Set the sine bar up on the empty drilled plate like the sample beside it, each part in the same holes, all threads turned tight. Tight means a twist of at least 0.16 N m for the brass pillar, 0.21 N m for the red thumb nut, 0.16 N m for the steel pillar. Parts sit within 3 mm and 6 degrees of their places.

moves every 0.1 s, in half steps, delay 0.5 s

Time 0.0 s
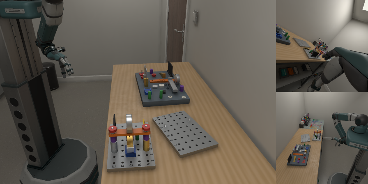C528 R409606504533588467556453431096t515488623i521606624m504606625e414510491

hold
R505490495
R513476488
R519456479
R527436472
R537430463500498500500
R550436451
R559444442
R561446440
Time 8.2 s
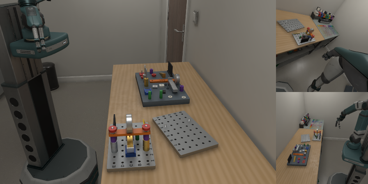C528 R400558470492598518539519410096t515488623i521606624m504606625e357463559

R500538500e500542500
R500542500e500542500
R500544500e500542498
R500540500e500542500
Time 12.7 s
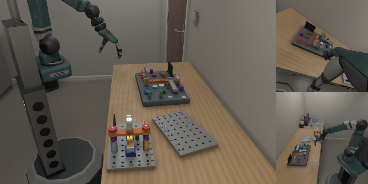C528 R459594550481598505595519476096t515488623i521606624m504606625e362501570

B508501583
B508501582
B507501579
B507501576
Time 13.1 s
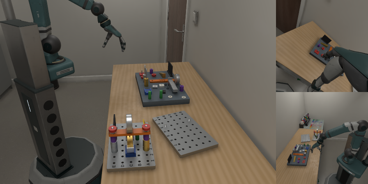C528 R461594580481598500598519501096t515488623i521606624m504606625e362501574

B506501572
B506501569
B506501565
B506501562
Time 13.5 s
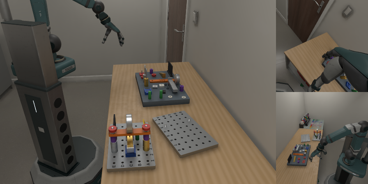C528 R456594608481598495595519525096t515488623i521606624m504606625e361501578

B505501556
B504501551
B504501547
R500500500 B504501542
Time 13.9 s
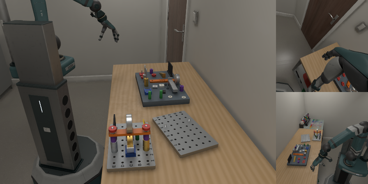C528 R446594629483598491587519545096t515488623i521606624m504606625e359501580

B503501536
B502501530
B502501526
B502501520
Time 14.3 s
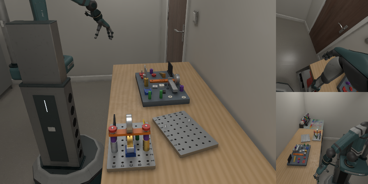C528 R435594644484598489579519558096t515488623i521606624m504606625e358501582

R502500500 B501501513
B500501507
hold
B496501501
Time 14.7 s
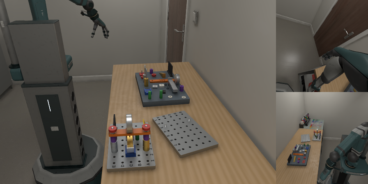C528 R427594653486598487573519566096t515488623i521606624m504606625e356501583

B490501500
B483501502
B477500504
B472500506
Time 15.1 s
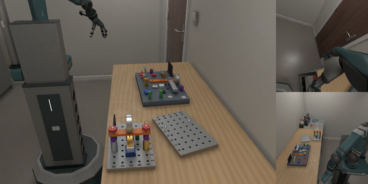C528 R425594655486598487570519568096t515488623i521606624m504606625e356501584

B467500507
B462500507
B457500507
B452499507
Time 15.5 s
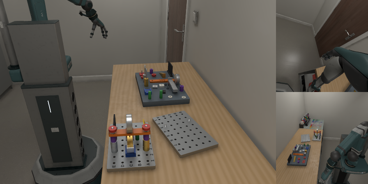C528 R426594650486598487571519568096t515488623i521606624m504606625e356501580

B447499507
B444499505
B440499504
B437499504
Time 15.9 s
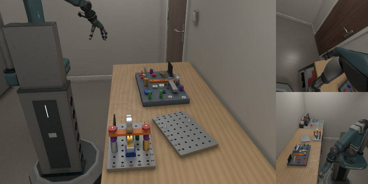C528 R427594635486598487571519567096t515488623i521606624m504606625e357501566

B433498503
B430498502
B428499500
B427499498
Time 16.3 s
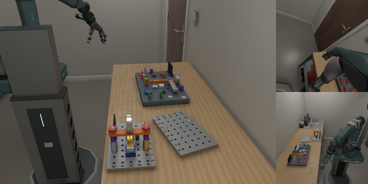C528 R428594613486598487571519568096t515488623i521606624m504606625e359501545

B425499498
B424499499
B424499498
R500500500 B423499498
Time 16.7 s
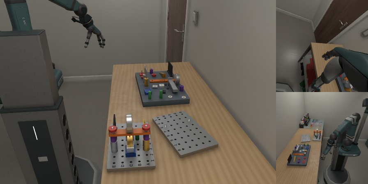C528 R430594585486598487570519568096t515488623i521606624m504606625e361501517

B424500497
B425500497
B426500498
B428499500
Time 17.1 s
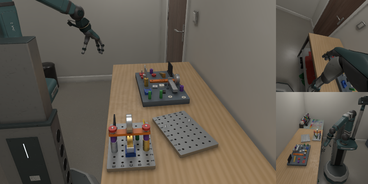C528 R432594553486598487570519568096t515488623i521606624m504606625e363501485

B430500499
B433500498
B436500498
B440500500
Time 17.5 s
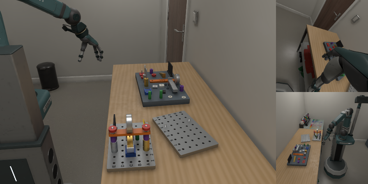C528 R435594521486598487571519568096t515488623i521606624m504606625e366501453

B444500500
B447500500
B452500500
B456500499
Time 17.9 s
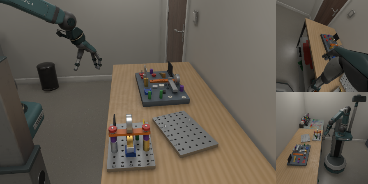C528 R437594491486598487571519568096t515488623i521606624m504606625e368501423

B462500499
B466500500
B472500500
B478500500
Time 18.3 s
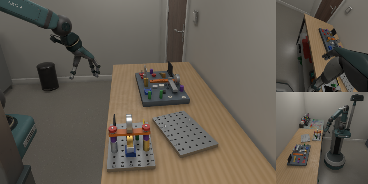C528 R439594468486598487571519568096t515488623i521606624m504606625e370501399

B484500500
B489500500
hold
B499500496
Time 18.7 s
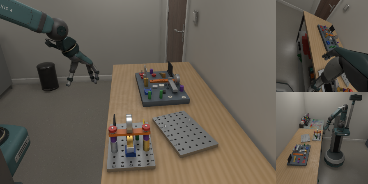C528 R440594452486598487571519568096t515488623i521606624m504606625e371501382

B500500486
B500500472
B500500459
R502500500 B500500449
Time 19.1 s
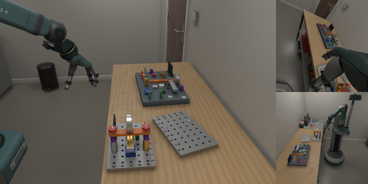C528 R441594446486598487571519568096t515488623i521606624m504606625e372501375

R502500500 B500500439
B500500431
B500500425
B500500422
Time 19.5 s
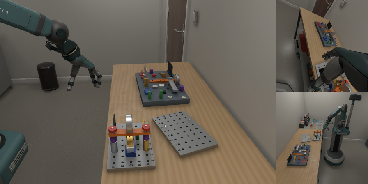C528 R445594442485598488575519564096t515488623i521606624m504606625e372501375

B500500421
B500500422
R500500498 B500500425
B500500430
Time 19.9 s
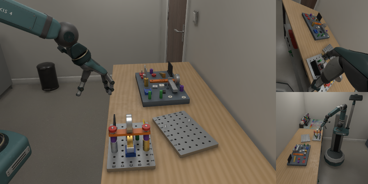C528 R459594428483598490585519549096t515488623i521606624m504606625e374501375

B500500437
B500500445
R500500500500500500500 B500500456
B500500469
